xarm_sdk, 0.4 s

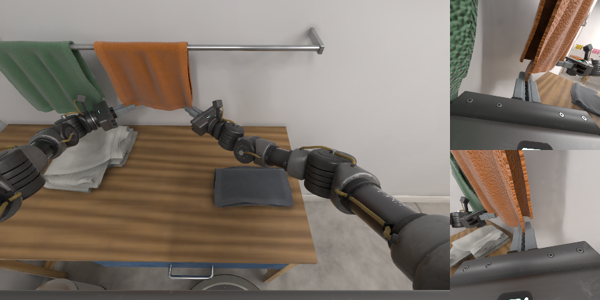R 713 134 1015, 67 74 0, 74 -67 0, 3. L 732 354 1010, 55 -83 0, -83 -55 0, 3. Base. Head 0 52. Camera 125 0 1520, 61 0 -79, 0 -100 0
right.set_servo_cartesian([712.8, 133.9, 1015.4, -127.5, -89.7, -4.8])
right.set_gripper_position(22)
left.set_servo_cartesian([731.8, 353.8, 1010.2, -164.0, -89.9, -72.4])
left.set_gripper_position(24)
base.move(0.0, 0.0, 0.0)
head.move(0.0, 52.1)

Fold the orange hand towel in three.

right.set_servo_cartesian([708.9, 133.5, 1017.8, -121.9, -89.8, -10.4])
right.set_gripper_position(17)
left.set_servo_cartesian([727.4, 353.9, 1012.6, -163.1, -89.9, -73.0])
left.set_gripper_position(19)
base.move(0.2, 0.0, 0.0)
